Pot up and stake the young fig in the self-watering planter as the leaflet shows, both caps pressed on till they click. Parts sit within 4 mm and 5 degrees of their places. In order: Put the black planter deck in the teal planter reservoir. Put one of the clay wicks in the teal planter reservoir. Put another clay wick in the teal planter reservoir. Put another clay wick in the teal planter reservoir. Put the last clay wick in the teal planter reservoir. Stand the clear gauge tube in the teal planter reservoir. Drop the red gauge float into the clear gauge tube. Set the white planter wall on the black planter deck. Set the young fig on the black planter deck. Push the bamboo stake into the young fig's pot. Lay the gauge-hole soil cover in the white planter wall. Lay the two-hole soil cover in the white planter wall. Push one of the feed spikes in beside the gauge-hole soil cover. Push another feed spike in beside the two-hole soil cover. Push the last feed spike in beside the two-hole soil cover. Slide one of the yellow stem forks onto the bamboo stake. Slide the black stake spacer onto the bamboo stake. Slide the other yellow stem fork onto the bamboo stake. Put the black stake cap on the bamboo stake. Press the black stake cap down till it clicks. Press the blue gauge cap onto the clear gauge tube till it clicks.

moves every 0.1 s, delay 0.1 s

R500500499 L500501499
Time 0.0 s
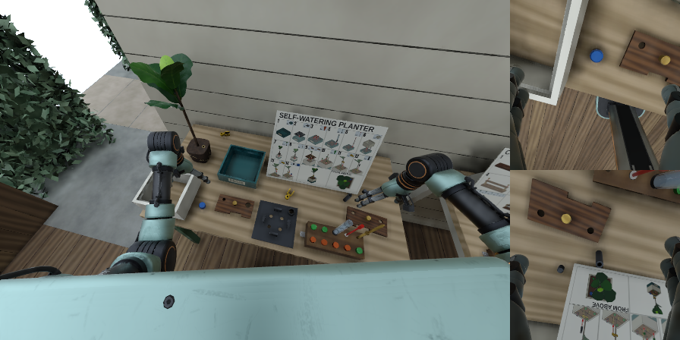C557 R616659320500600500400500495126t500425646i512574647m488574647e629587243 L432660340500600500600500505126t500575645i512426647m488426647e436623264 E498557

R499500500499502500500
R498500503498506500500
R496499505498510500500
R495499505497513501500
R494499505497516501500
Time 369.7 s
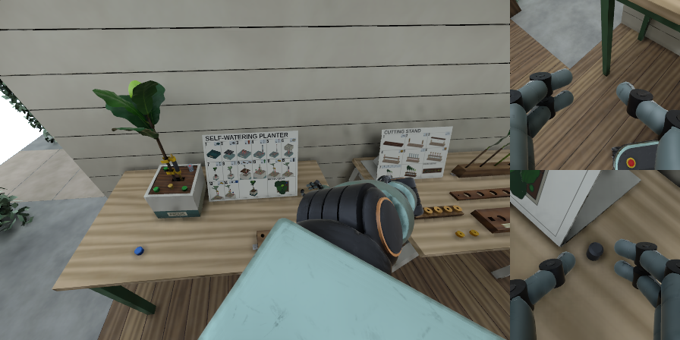C543 R569688411456562566566472570037t500472646i512526646m488527647e587590323 L412659216439563549569511572042t500530646i512471647m488471646e505602137 E444543

hold
R495505505t500502499m500499500
R491510511t500508498i500495499m500495499
R490512513t500504500i500497500m500496500
R492511510t500505499i500496499m500495499
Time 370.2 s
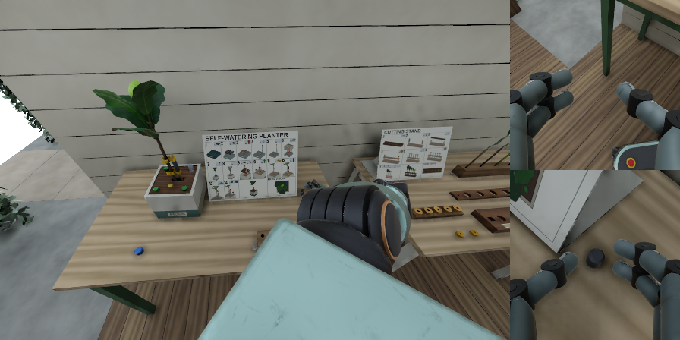C543 R566690414457562566566472570031t500476645i512524646m488524646e584594323 L412659216439563549569511572042t500530646i512471647m488471646e505602137 E444543

R496507505t500513496i500490498m500489497
Rt500502500i500499500m500498500
Rt500496501i500501501m500502501
Rt500492503m500505502
Ri500502501
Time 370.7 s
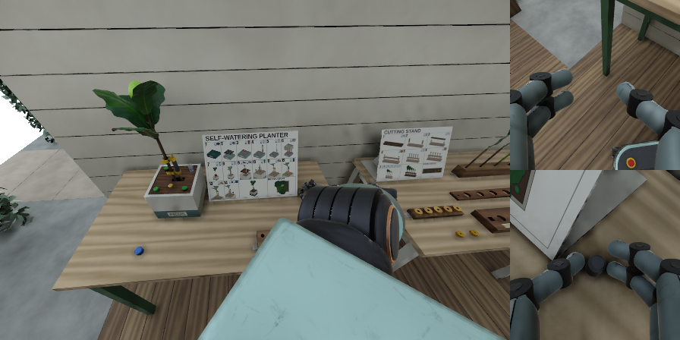C543 R565692416457562566566472570024t500480644i512521646m488520646e579599324 L412659216439563549569511572042t500530646i512471647m488471646e505602137 E444543

hold
R499501501
hold
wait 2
Rt500506500m500492501
hold
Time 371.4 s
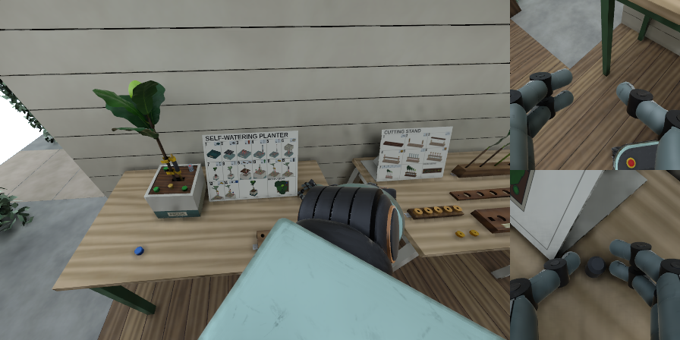C543 R565692416457562566566471570028t500477646i512522647m488522647e579599324 L412659216439563549569511572042t500530646i512471647m488471646e505602137 E444543

Rm500491500
Rm500493499
Rm500495499
Rt500501499m500493498
Rm500491497
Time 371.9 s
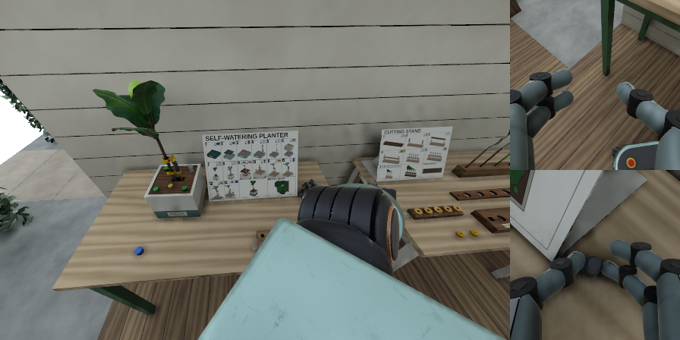C543 R565692416457562566566472570018t500482646i512522647m488513647e579599324 L412659216439563549569511572042t500530646i512471647m488471646e505602137 E444543

Rt500503498m500489496
Rt500505498m500489496
Rt500507498m500489496
Rt500509498
hold
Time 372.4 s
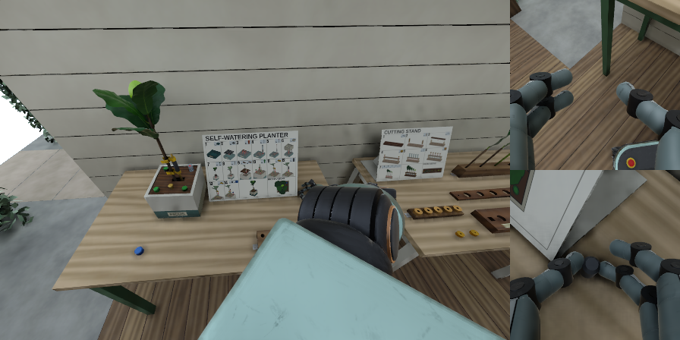C543 R565692416457562566566471570018t500481646i512522647m488509647e579599324 L412659216439563549569511572042t500530646i512471647m488471646e505602137 E444543

R500499500
R500494501
R500489500
R500484499
R498482498
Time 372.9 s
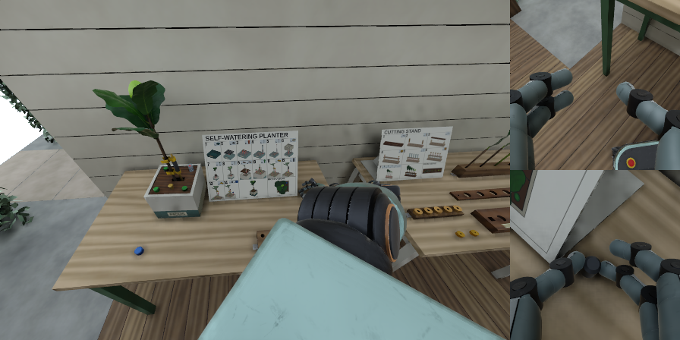C543 R565690416457562566566472570017t500482646i512522647m488510647e581596324 L412659216439563549569511572042t500530646i512471647m488471646e505602137 E444543

R493484493499498501500
R487489486497497502500
R481494478496497503500
R476498471495496504500
R472502464494495505500
